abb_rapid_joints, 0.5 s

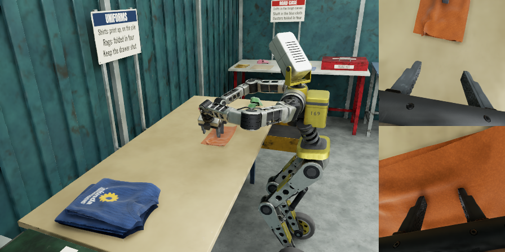R joints 88 8 -100 73 91 -80 65, 485 2 834, 0 0 -100, 1 -100 0, 56. L joints 106 67 -106 100 118 -70 -63, 452 258 950, 8 -46 -88, -100 -1 -9, 70. Torso joints 355. Base. Camera -102 1711 1620, 40 -84 -37, -91 -41 -5
T_ROB_R: MoveAbsJ [87.6,8.3,-99.6,72.9,90.7,-79.8,64.5], vmax, fine, tool0;
T_ROB_R: g_MoveTo 55.9;
T_ROB_L: MoveAbsJ [106.5,66.9,-106.2,99.7,118.2,-70.0,-63.4], vmax, fine, tool0;
T_ROB_L: g_MoveTo 70.0;
Set_torso [355.3];
Set_base [0.0,0.0,0.0];

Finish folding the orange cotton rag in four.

T_ROB_R: MoveAbsJ [87.3,8.2,-99.9,72.9,90.4,-79.4,64.5], vmax, fine, tool0;
T_ROB_R: g_MoveTo 48.1;
T_ROB_L: MoveAbsJ [106.5,66.9,-106.2,99.5,118.3,-70.0,-63.5], vmax, fine, tool0;
